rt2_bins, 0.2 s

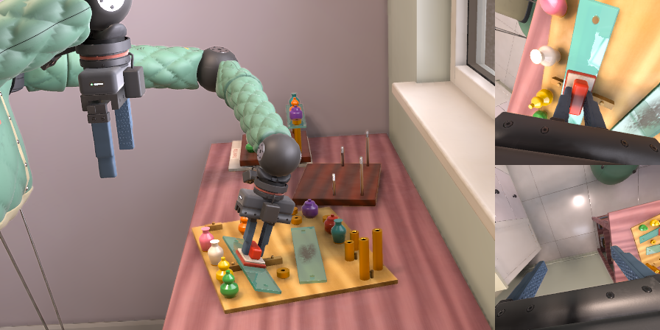R 524 -526 1180, 0 0 -100, 0 100 0, 110. L 664 -46 809, -32 -10 -94, 90 29 -33, 21. Base. Camera 754 -1462 1463, -6 95 -31, 100 4 -7

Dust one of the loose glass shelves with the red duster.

0 128 128 128 128 128 128 0 134 109 128 128 128 128 225 128 128 128
